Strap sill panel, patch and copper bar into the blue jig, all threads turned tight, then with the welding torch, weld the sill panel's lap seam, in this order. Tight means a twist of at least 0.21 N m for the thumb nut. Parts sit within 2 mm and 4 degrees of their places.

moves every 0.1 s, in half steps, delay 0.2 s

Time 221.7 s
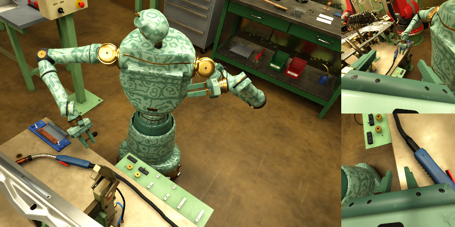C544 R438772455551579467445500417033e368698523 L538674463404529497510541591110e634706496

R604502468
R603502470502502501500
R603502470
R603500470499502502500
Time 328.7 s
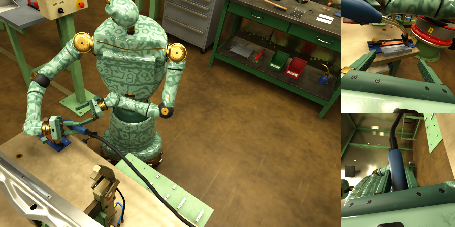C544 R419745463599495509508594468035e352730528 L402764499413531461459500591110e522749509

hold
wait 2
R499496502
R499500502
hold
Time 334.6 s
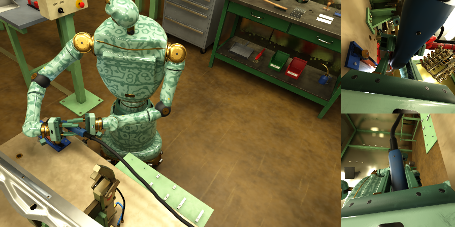C544 R418748462600495507507595469035e352730528 L400749468405488470501406534043e518752514

R502494501 L503498499
R503494499 L503498499
L503498499
R503496499 L503498499
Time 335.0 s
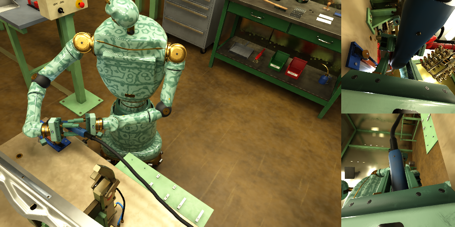C544 R419747461600495507507595469035e353730527 L400749468405488470501406534043e519751513

L504500500
R503496499 L504498500
L503498499
R501494498 L503498499
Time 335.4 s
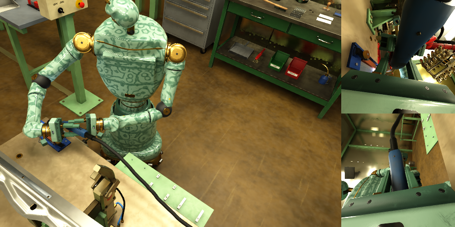C544 R419747461600495507507595469035e353731527 L401749467405488470501406534043e520751513

R503496499 L504498497
R503496499 L505500498
R503496499
L504498500
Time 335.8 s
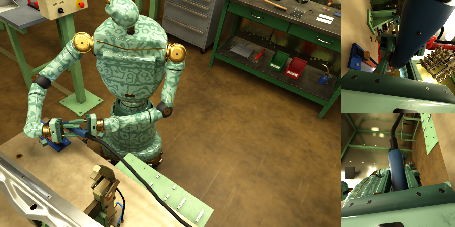C544 R420747460600495507507595469035e354731526 L402749467405488470501406534043e520751512

R502494501 L504498500
R503496499 L505498498
R503496499
L503498499
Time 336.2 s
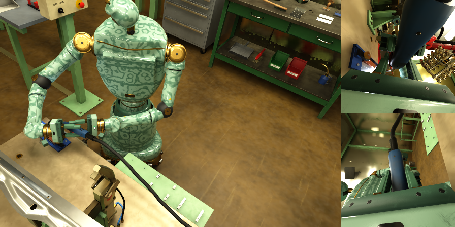C544 R421747460600495507507595469035e354731526 L403749466405488470501406534043e521751512

R502494501 L503498499
R503494499 L505498498
R503496499
L503500499
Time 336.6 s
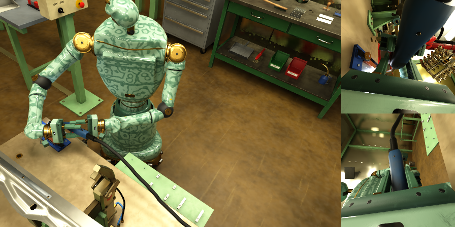C544 R422747459600495507507595469035e355731525 L404749466405488470501406534043e522751512

R500496500 L503498499
R503494499 L504498497
R503496499 L505498498
R502496501
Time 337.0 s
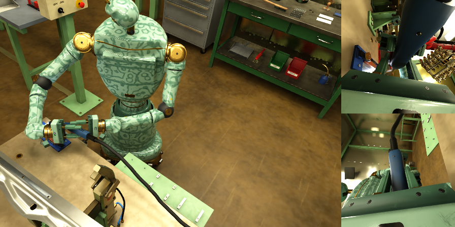C544 R422747459600495507507595469035e355731525 L404749465405488470501406534043e522751511

R502496501 L503498499
R503494499 L503498499
L505498498
R502496501
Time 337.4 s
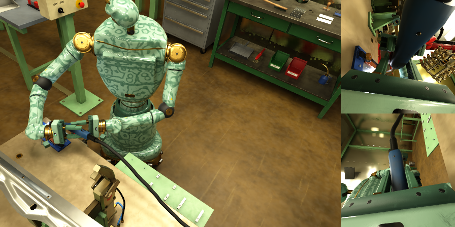C544 R423747458600495507507595469035e356732524 L405749465405488470501406534043e523750511

R502496501 L503500499
R503496499 L504500497
L505498498
R502494501 L504498500
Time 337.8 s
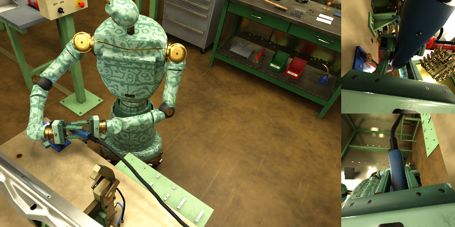C544 R424747458600495507507595469035e356732524 L405749464405488470501406534043e523750511

R502494501 L503498499
R503496499 L504498497
R503496499 L505500498
R502496501
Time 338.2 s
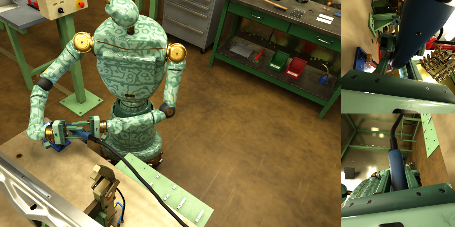C544 R424747457600495507507595469035e357732523 L406749464405488470501406534043e524750510

R502496501 L503498499
R503496499 L504498497
R503496499 L505498498
R502496501
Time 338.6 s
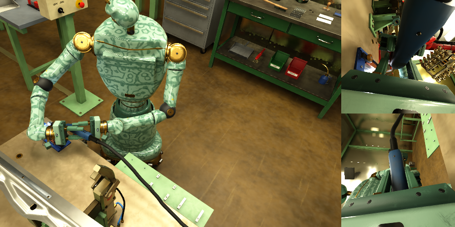C544 R425747457600495507507595469035e357732523 L407749463405488470501406534043e525750510

R502496501 L503498499
R503496499 L504500497
R503496499 L505500498
R502496501
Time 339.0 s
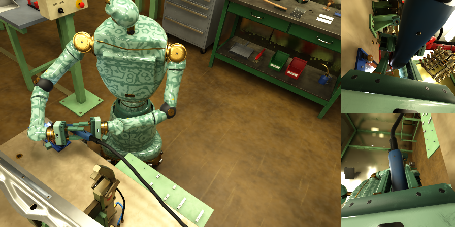C544 R426747456600495507507595469035e358732522 L408749463405488470501406534043e525750510

R502494501 L503498499
R503494499 L504498497
R503496499 L505498498
R502496501 L504500500
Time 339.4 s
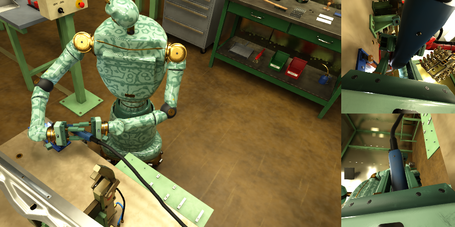C544 R426747456600495507507595469035e358732522 L408749462405488470501406534043e526750509

R502496501 L503500499
R503496499 L504498497
R503496499 L505498498
R503496499 L505498498
